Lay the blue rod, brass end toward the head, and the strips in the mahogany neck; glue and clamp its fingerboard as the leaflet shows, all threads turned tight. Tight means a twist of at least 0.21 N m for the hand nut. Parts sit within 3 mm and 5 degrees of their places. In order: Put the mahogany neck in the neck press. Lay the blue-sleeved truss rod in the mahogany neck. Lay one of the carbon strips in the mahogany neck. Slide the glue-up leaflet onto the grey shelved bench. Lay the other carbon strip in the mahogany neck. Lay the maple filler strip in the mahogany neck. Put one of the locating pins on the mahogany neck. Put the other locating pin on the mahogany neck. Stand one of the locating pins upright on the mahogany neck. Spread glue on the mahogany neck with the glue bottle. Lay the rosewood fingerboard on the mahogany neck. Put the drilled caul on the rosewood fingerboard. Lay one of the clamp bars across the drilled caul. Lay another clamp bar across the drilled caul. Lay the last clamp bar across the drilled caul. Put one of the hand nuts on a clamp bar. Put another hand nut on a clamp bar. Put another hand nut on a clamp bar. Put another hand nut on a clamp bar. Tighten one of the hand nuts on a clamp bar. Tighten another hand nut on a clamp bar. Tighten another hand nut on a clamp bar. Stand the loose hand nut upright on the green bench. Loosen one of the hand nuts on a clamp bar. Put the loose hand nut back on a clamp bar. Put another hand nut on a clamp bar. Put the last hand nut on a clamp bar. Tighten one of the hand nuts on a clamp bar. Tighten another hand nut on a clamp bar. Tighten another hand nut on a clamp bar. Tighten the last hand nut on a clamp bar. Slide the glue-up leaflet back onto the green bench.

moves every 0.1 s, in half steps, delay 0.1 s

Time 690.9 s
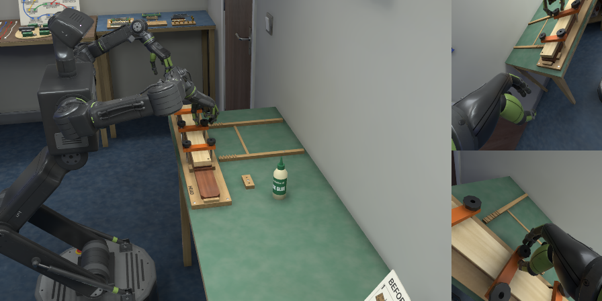C529 R478705673500600499589501546038t515520625i523573625m507573626r490540566l478539559e454647585 L425693773500600500408500540037t515479624i523427625m506427625r490460566l478461560e338676781

R498498499502414501500
R499500497502418501500
R499500497501420503500
R501498498501420503500e510538514
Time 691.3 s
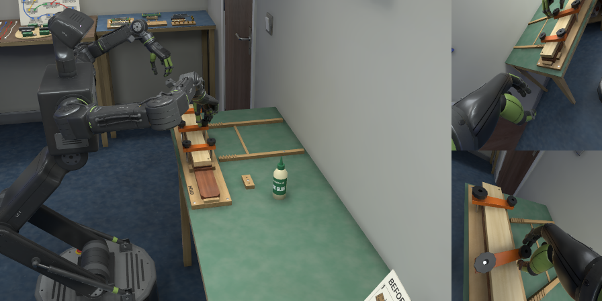C529 R478705673500600499542501591038t515520625i523573625m507573626r490540566l478539559e453654576 L425693774500600500408500540037t515479624i523427625m506427625r490460566l478461560e338677781

R500498500500420500500
R498498499501418498500
R497500498500408500500
R498500499500396500500e514522590
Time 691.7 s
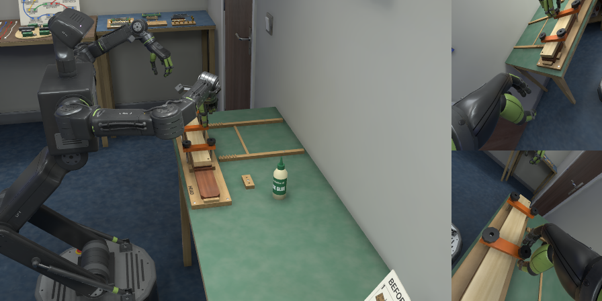C529 R478705674500600499483501599038t515520625i523573625m507573626r490540566l478539559e456663581 L425693774500600500408500540037t515479624i523427625m506427625r490460566l478461560e338676781

R498500499500388500500
R498498499500386500500t500506500i500495500m500494500
R497498498498400499500
R497496498498418499500t500506500i500495500m500494500
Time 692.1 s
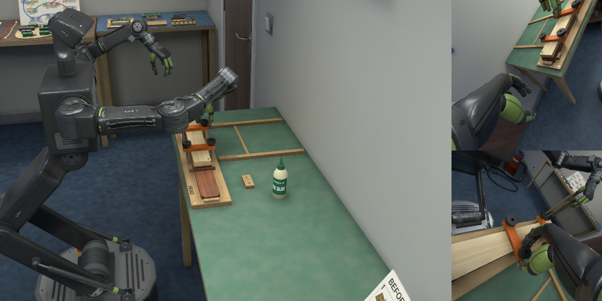C529 R478705674500600500417500556035t515521625i523572625m507572626r490540566l478539559e458666603 L425693774500600500408500540037t515479624i523427625m506427625r490460566l478461560e338677781

R498498496498428499500t500501500i500495500m500495500e478478595
R498498496498446499500t500505499i500499500m500498499
R498496496498474496500t500511497i500497499m500497498r500501498l501501498e491482537
R498498496498518496500t500515496i500496498m499496497r500500497
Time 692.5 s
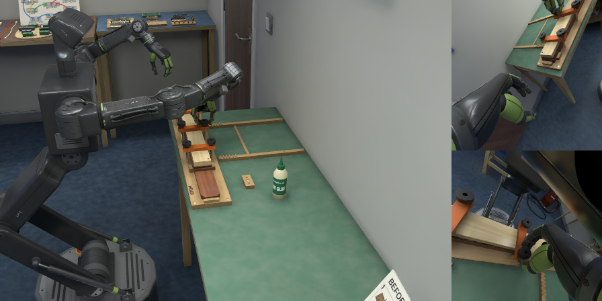C529 R477705674499600501400499507027t516524625i523566626m507565626r490540566l478539559e454663621 L425693774500600500408500540037t515479624i523427625m506427625r490460566l478461560e338677781

R500498496498572499500t500515496i500495498r500500497l501501497
R499498494500608500500m500495498r500500497e524500376
R498496496500620500500t502513497i499495499r500500497l500500498
R498496496500618500500r500500497l500500498
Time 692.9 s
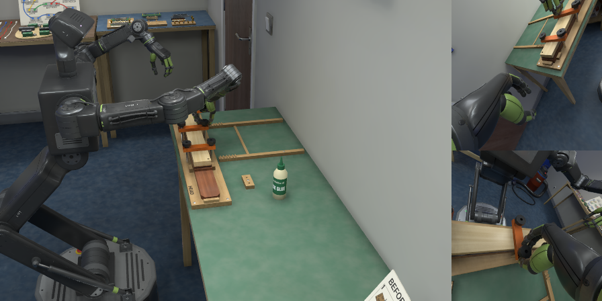C529 R478705674500600499412501547025t514527624i524566625m506566624r490540562l479540556e457663606 L426693774500600500408500540037t515479624i523427625m506427625r490460566l478461560e338677781

R499496497501616498500r500500497l500500498e489476389
R499496497503610499500
R498496496503596499500t503513497r500501497l500501498e478442437
R498496496503586499500
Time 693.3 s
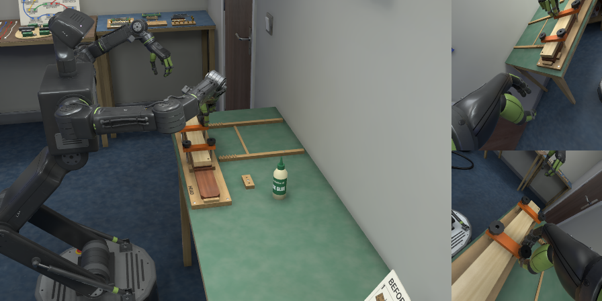C529 R478705674500600498478502597025t514527624i524567625m507566625r490540559l479540554e456658582 L425693774500600500408500540037t515479624i523427625m506427625r490460566l478461560e337677781

R499496497501580498500e475420487
R499496497501576498500t503512497i499493498m499493498r500501499l500501498
R498496496501574498500
R498496496500574500500
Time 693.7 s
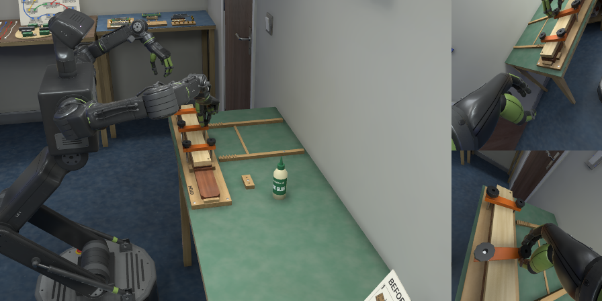C529 R478705673500600499537501593025t515527624i524567625m506566625r490541557l478541552e451643578 L425693774500600500408500540037t515479624i523427625m506427625r490460566l478461560e338677781

R499496497498576499500r499501499e496472533
R500496496499580497500e512508534
R500496496501588498500
R500496496500602500500
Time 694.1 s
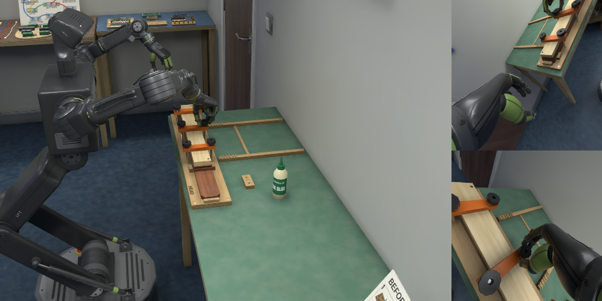C529 R478705673500600499581501558025t516527624i524567625m506566625r490542556l478542551e450636584 L425693774500600500408500540037t515479624i523427625m506427625r490460566l478461560e338676781

R499496497498614499500e494476607
R499496497498620499500
R499496497498620499500e489502611
R499496497500618500500
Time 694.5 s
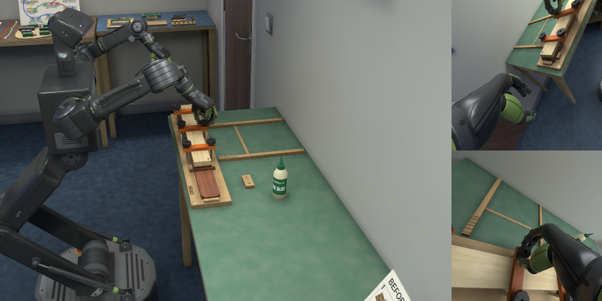C529 R478705673500600500598500481024t517526624i524567625m506565625r489542556l478542551e449633604 L425693774500600500408500540037t515479624i523427625m506427625r490460566l478461560e338676781

R499496497501618498500e505558586
R499496497501618498500e517594570
R499498494499618502500t500508498i499496499m500497499e499566573
R497500493499614502500t501501500i500499500m500499500e473512577
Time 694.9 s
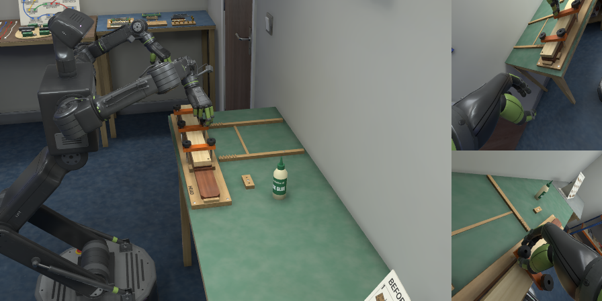C529 R478705673501600500548500412025t516526624i524566625m506565625r489542556l478542551e450645621 L425693774500600500408500540037t515479624i523427625m506427625r490460566l478461560e338676781

R496496495498598499500t501499500i500502500m500502500e464492572
R497496498500556500500t501497500i500505500m500504500
R499496497501518498500t501497500i500505500m500505500
Rm500504500
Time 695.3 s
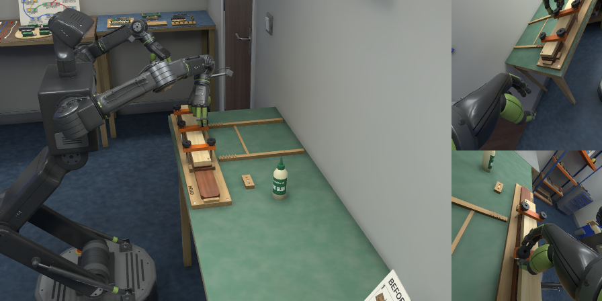C529 R477705674500600499483499401029t516523625i524568625m506567625r489542556l478542551e445646634 L425693774500600500408500540037t515479624i523427625m506427625r490460566l478461560e338677781

Rt500499500m500504500r500499502l500499501
R499500497502486501500t499499499r501497503l501497503
R499500497499442502500t499500500i500501501r500498506l500499504e514498471
R498498496499400502500l501499503e532510438
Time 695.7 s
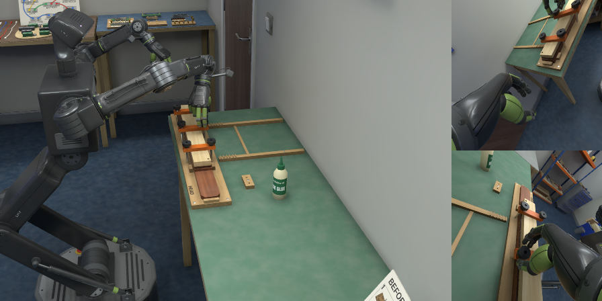C529 R478705673500600500486500401036t517521624i524571625m506572625r490541558l478540552e445646634 L426693774500600500408500540037t515479624i523427625m506427625r490460566l478461560e338676781

R499498497502384501500t499500500r500500503l501500505e537516422
R502496497503384499500r500500502
R499496497501384498500r500500502l500500504
R498496499501382498500r500500502l500500502
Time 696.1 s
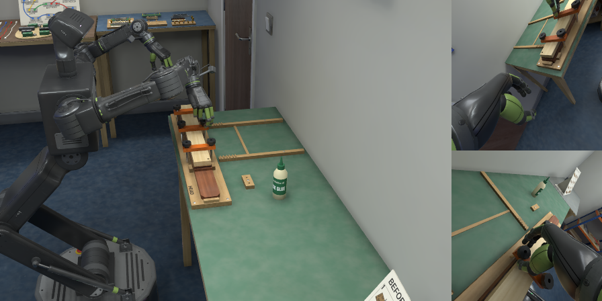C529 R478705673499600499561500421037t516521624i524572626m506572625r490540563l479539558e452647618 L425693773500600500408500540037t515479624i523427625m506427625r490460566l478461560e338676781

R498498499500382500500r500500502e509488404
R497498498500384500500r500500502
R498500496500384500500e501508397
R499500497500386500500
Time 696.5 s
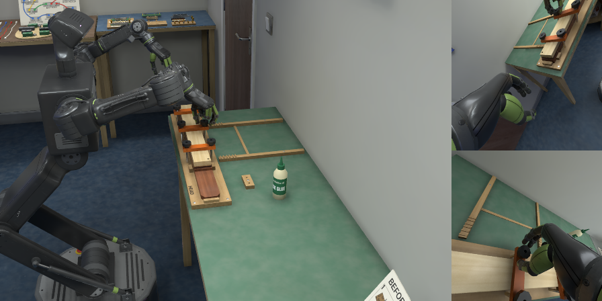C529 R478705673500600499600500497037t515521624i524572626m506572625r490540565l479539559e454644597 L425693774500600500408500540037t515479624i523427625m506427625r490460566l478461560e338676781

R499498497502396501500
R498500499502406501500
R498500499502412501500
R498500499502416501500
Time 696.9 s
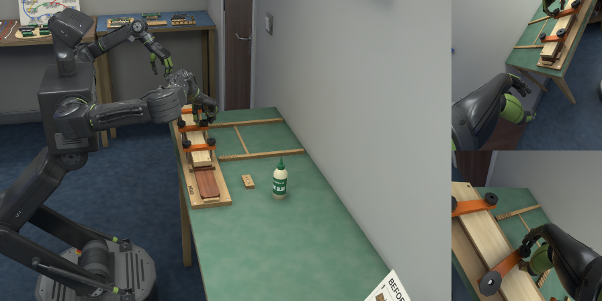C529 R478705673500600498573501569037t515521624i524572626m506572625r490540566l479539560e453650579 L425693773500600500408500540037t515479624i523427625m506427625r490460566l478461560e338676781

R499500497501418503500
R501498498501420503500e507532507
R500498500502420501500
R498498499501420498500
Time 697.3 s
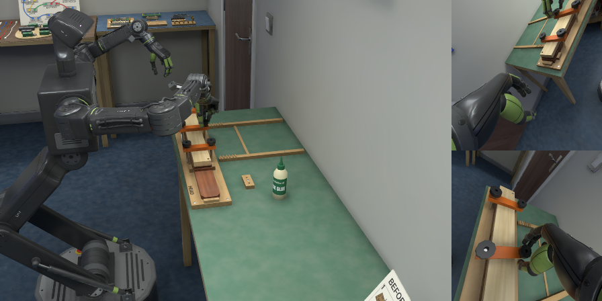C529 R478705673499600499519501598037t515521624i524572626m506572625r490540566l479539560e454658577 L425693774500600500408500540037t515479624i523427625m506427625r490460566l478461560e338676781

R498500496500412500500
R498498499500400500500e515524581
R498500499500390500500
R498498499498386499500
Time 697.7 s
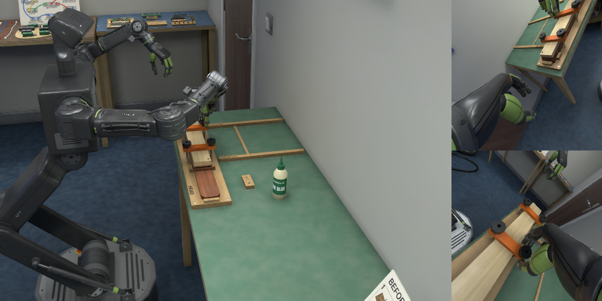C529 R478705674500600499455500589037t515521624i524572626m506572625r490540566l479539560e457665587 L425693774500600500408500540037t515479624i523427625m506427625r490460566l478461560e338677781

R497498498500392500500t500504500i500493499m501496500
R497498498500408500500e484486611
R498498496498422499500t500504500i500494499m500496500
R498496496498438496500t499499500i499497500m500496500e479474582
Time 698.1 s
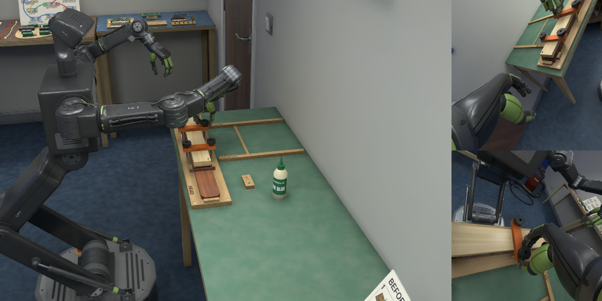C529 R477705674499600501405499532030t516523624i524567625m506569625r490540566l479539560e456665612 L425693774500600500408500540037t515479624i523427625m506427625r490460566l478461560e338677781

R498498496498466496500m500496500
R499498497497506498500t499502499i500501500m500501500
R500498496498558499500t500508498i500498499m500500499r500500499l500500499
R502500494498594499500t501513498i499496499m500497499r500500497l501500497e522502386
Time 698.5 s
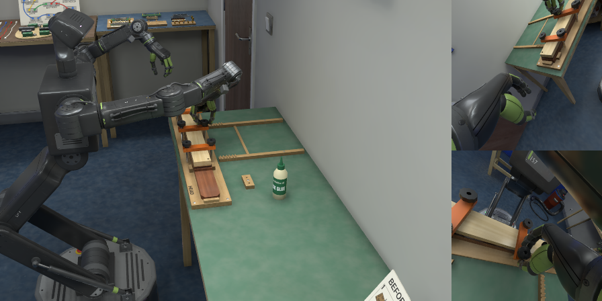C529 R477705674500600500400500508029t515522624i524566625m506566625r490540566l479539560e454663620 L425693774500600500408500540037t515479624i523427625m506427625r490460566l478461560e338677781

R500498493500608500500t502514498i499494499m500495499
R498496496501612498500t502512498r500500497
R499498497501614498500i499493498m499494498r500500497l501500498e494484383
R499498497503608499500l500500498
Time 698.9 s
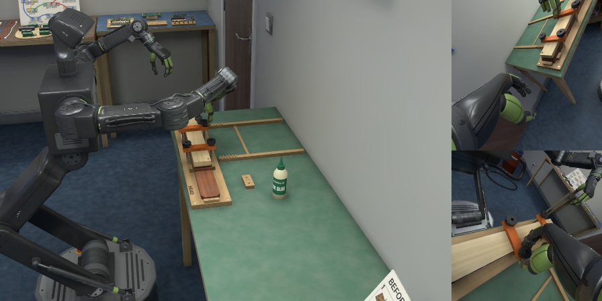C529 R478705674500600499432501574025t513527624i524566625m506567625r490540563l479539557e458663595 L425693773500600500408500540037t515479624i523427625m506427625r490460566l478461560e338677781

R499498497503600499500t503510498r500500497l500500498e482454427
R499498497503592499500r500501497l500500498e479436451
R500498496503584499500
R500496496503576499500t503511497r500501498l500501498e477424492
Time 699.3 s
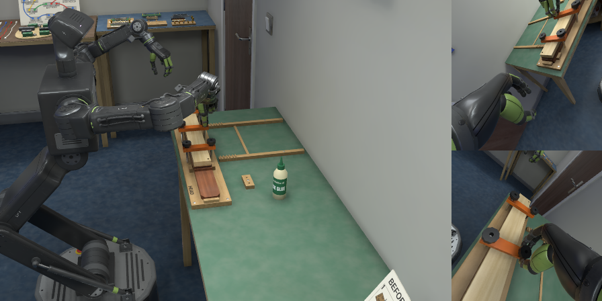C529 R478705674500600499501501600024t514526624i524565625m506566625r490540559l479540554e454653579 L425693774500600500408500540037t515479624i523427625m506427625r490460566l478461560e338676781

R500496496501572498500
R498498496500572500500
R498498496500574500500t503507498i499494498m501496498r500501499l500501499e489456529
R500498496500574500500t503506499e503492528
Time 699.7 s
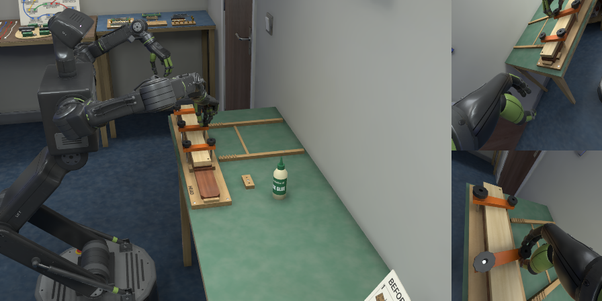C529 R478706673500600499553501585024t514527624i524566625m506566625r490541558l478541552e449638580 L425693774500600500408500540037t515479624i523427625m506427625r490460566l478461560e338677781

R500498496500586500500t503507498m500495498l500501499e510508540
R499496494500600500500t502506499m500496499r499501499
R498496496501608498500t502506499i498494499
R499496497499612497500r500501499
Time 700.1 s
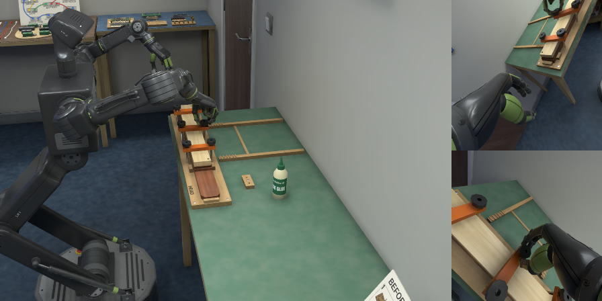C529 R478706673499600499593501537025t514527624i525566625m506566624r490542557l478542551e450637589 L425693774500600500408500540037t515479624i523427625m506427625r490460566l478461560e338677781

R497498498500612500500t504509498e491490608
R496498500500610500500
R496498502500576500500t504504499i500498499m500501500
R499500502499534502500t501499500i500501500
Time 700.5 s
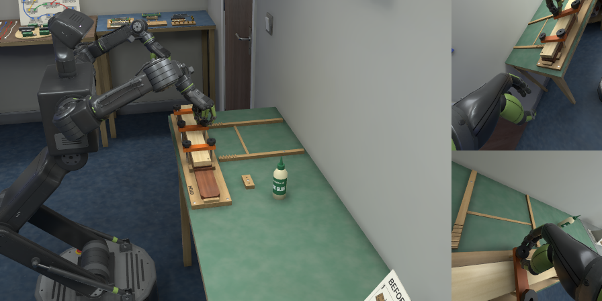C529 R478705672501600500590499457023t510526624i524566625m506563624r490543556l478542551e449635609 L425693773500600500408500540037t515479624i523427625m506427625r490460566l478461560e338677781

Rt501497500i500503500m500503500
R498498499t502496500i500503500m500503500
hold
hold
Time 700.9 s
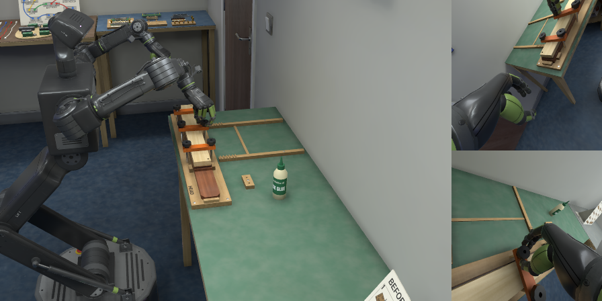C529 R478705673500600499583499444030t511523623i524569625m507566624r490543556l478542551e448636613 L425693773500600500408500540037t515479624i523427625m506427625r490460566l478461560e338677781

R498500499500488500500t502500501i500502500m500503501r500499502l500499501
R499498497500474500500r500498506l501498505
R499496494501476498500t502501501m500503501r500499505l500499504
R498498496t502501500r500499503l500499502
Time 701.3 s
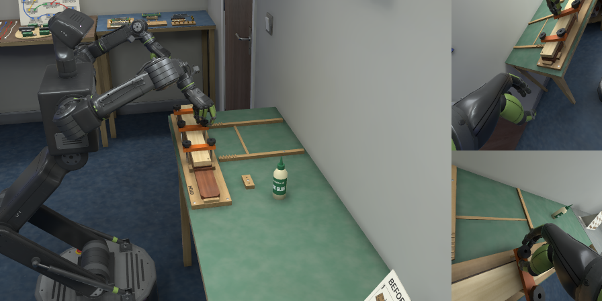C529 R478705673500600499588499452033t513522624i524571625m507570625r490541558l478541553e449636612 L425693774500600500408500540037t515479624i523427625m506427625r490460566l478461560e338677781

R498500499502498501500r500500502l501498503
Rt501500500r500500502
R499498497500500500500t500502500i500498500m500498500r500500505l501500504
Rt500512500i500488500m500489500
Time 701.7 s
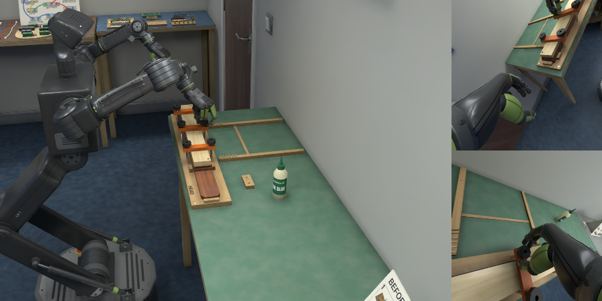C529 R478705673500600499590499456033t515523624i524571625m507571625r490541562l479538557e449636610 L425693774500600500408500540037t515479624i523427625m506427625r490460566l478461560e338677781

Rt500509500i500491500m500491500
Rt501507498i499499499m500499499r500500499l500500499
Rt502519493i498496497m499497496r500500497l500500497
Rt503529489i498490496m499491495
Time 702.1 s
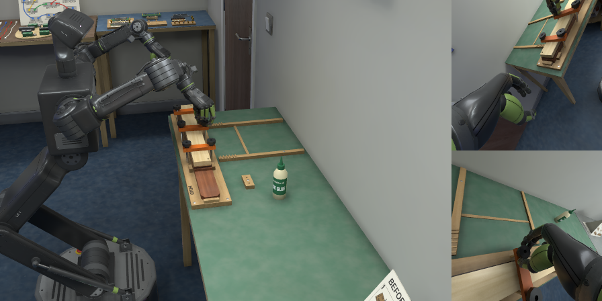C529 R478705673501600499590499456026t515525625i524566626m507565626r490540566l479539559e449635610 L425693774500600500408500540037t515479624i523427625m506427625r490460566l478461560e338677781

R499496497r500500497l501500497
R500496496500512500500t502528490i498486496m500488496r500500497e496494514
R500496496500528500500l501501498
R499496497500538500500r500500497l500500498
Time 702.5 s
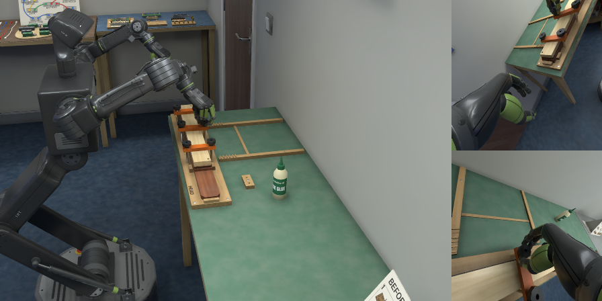C529 R478706673500600499588500453023t515528624i524567625m506565624r491540562l479539556e449635611 L425693774500600500408500540037t515479624i523427625m506427625r490460566l478461560e338676781

R498496496500540500500t504528490l500500498
R498496496500542500500r499500497l500500498
R499496494500542500500e502526530
R499496494500540500500e511542521
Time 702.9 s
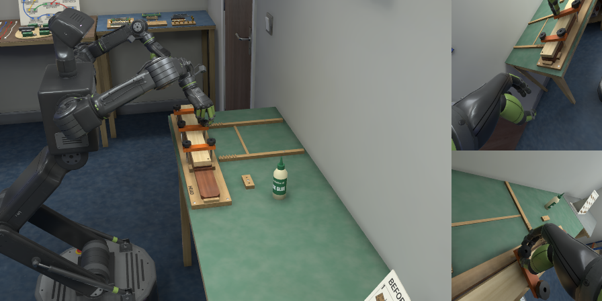C529 R478705673500600500572500430023t512528624i524566625m507566624r490540559l479539553e448637617 L426693774500600500408500540037t515479624i523427625m506427625r490460566l478461560e338676781

R499496494500540500500t508528490r500501498l500501499e513550520
R497496493500530500500
hold
Rt510528490r500502499l500501499
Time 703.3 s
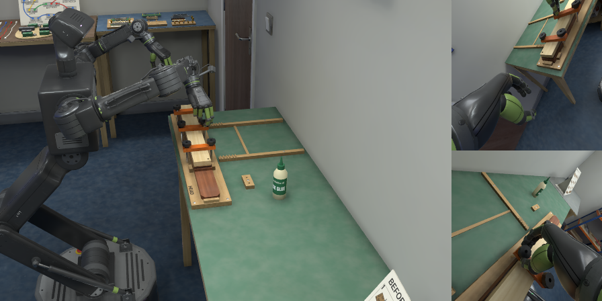C529 R478705674500600500551500414023t511527624i524565625m507566624r490541557l478541552e450645621 L426693774500600500408500540037t515479624i523427625m506427625r490460566l478461560e338676781

R497496493498502499500
hold
hold
hold
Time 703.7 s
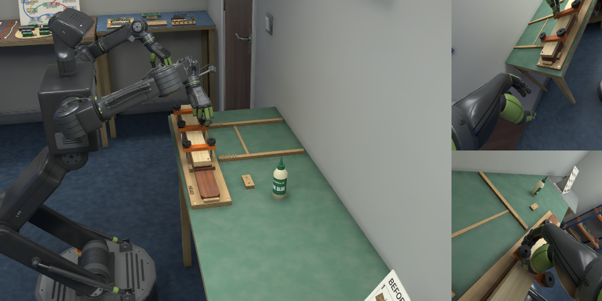C529 R478705673500600499550499413023t512527624i524565625m507565624r490543556l478541551e450645621 L425693774500600500408500540037t515479624i523427625m506427625r490460566l478461560e338676781

R499496494500520500500e503524514
R499496494500540500500t510529489
R499496494500548500500e490510534
R498496496500546500500e483492534
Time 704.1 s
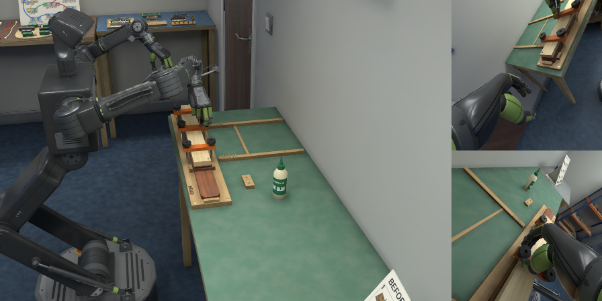C529 R478705674500600499534500406023t512527624i524565625m507565624r490543556l478541551e450649623 L425693774500600500408500540037t515479624i523427625m506427625r490460566l478461560e338676781

R496496495500530500500
Rt512529489m499488495
R497496493500504500500
hold
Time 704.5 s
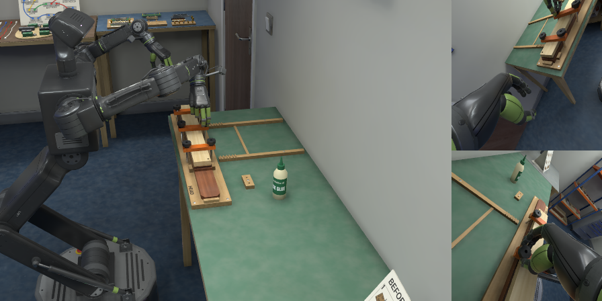C529 R478705674500600500518500402023t511527624i524565625m506565624r490543556l478541551e449648627 L425693774500600500408500540037t515479624i523427625m506427625r490460566l478461560e338676781

hold
Rt507515496i498494498m499494498
Rt499500500i500499500m500499500
Rt500498500i500502500m500502500
Rt500497500i500504500m501505500
Rt502495499i500507500m500508500r500499502l500499501
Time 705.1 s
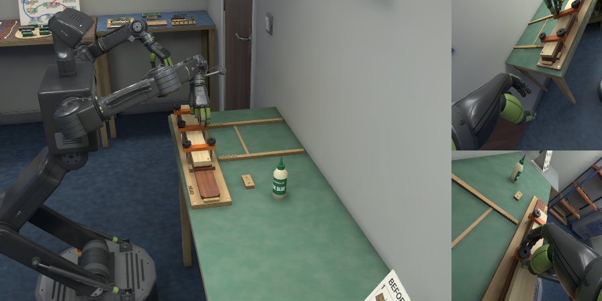C529 R478705673500600499517499401026t511524624i525566625m506565625r490543556l478541551e449648627 L425693774500600500408500540037t515479624i523427625m506427625r490460566l478461560e338676781

Rt504495500i500505501m500505501r500497503l501497503
Rt504497500r500498506l501498505
Rt502500500i499501500r500499504
Rr500500503l500500502
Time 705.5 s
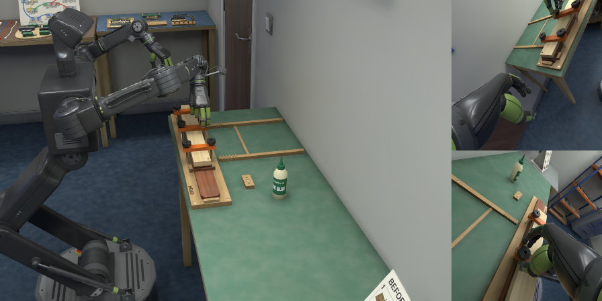C529 R478705673500600499517499401038t514519624i524572626m506572625r490540559l479539554e448648627 L425693774500600500408500540037t515479624i523427625m506427625r490460566l478461560e338676781

Rt500501501r500500502l500500502
R498498499r500500502
Rm500501500r500500502
Rr500500502l500500502
R498492496r500500502
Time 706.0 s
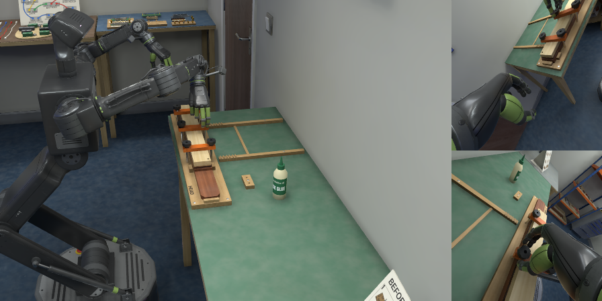C529 R478705673500600499517499401037t515520625i523573625m506572625r490540564l478539557e448648628 L425693774500600500408500540037t515479624i523427625m506427625r490460566l478461560e338676781

R498480496e492482505
R498466496501492498500l501500501e490470501
R495454497500478500500e492468490
R492460495500456500500e504478472
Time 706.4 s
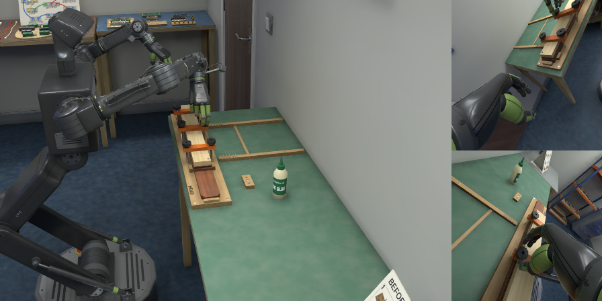C529 R478702673500600500519500402038t515520625i523573625m506573625r490540566l478539559e447644627 L425693774500600500408500540037t515479624i523427625m506427625r490460566l478461560e338676781

R487478494500432500500e511482453
R485494493500416500500e503464443
R484498495500410500500e498458440
R483498494500410500500e502472433
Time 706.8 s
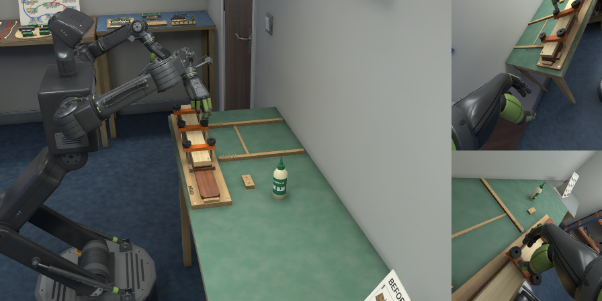C529 R476697673500600499561499421038t515520625i523573625m506573625r490540566l479539559e448638618 L425693774500600500408500540037t515479624i523427625m506427625r490460566l478461560e338676781

R482498495500410500500e510494424
R484498495500410500500e512508420
R484498495500408500500e508512415
R484498495500410500500e504514415
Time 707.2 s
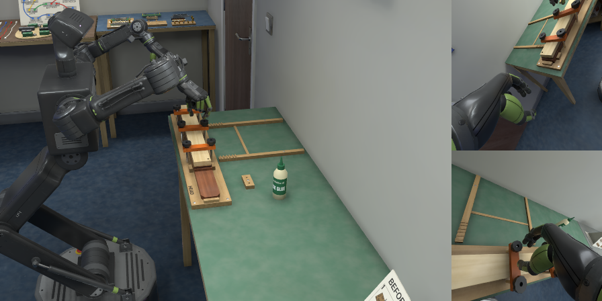C529 R472697672500600499597499477038t515520625i523573625m506573625r490540566l479539559e450635601 L425693774500600500408500540037t515479624i523427625m506427625r490460566l478461560e338676781

R482498495502410501500e503522417
R483498497502410501500e501530420
R484498495500410500500e499534426
R484498495499410502500e499538438
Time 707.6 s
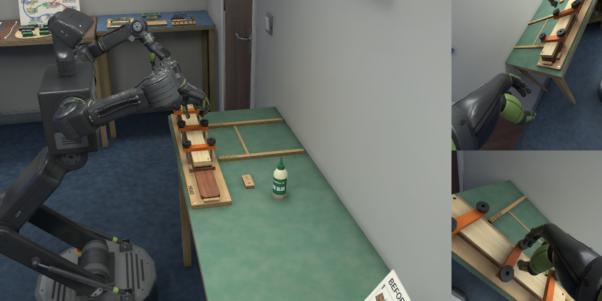C529 R469697671500600499590500543038t515520625i523573625m506573625r490540566l479539559e451640583 L425693774500600500408500540037t515479624i523427625m506427625r490460566l478461560e338676781

R484500495499408502500e500542451
R486500496502410501500e502546466
R486498496502412501500
R486498496501412503500
